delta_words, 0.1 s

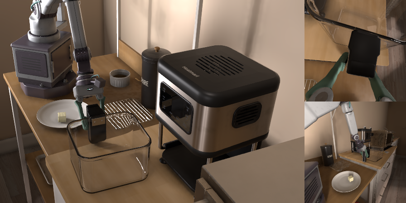R -154 674 1017, 20 82 -53, -92 -2 -38, 35. Camera 1548, 2 50 87, 100 -4 0

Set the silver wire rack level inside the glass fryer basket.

R left 2 away 21 tipaway 1 cw 3 tipright 1 close 10
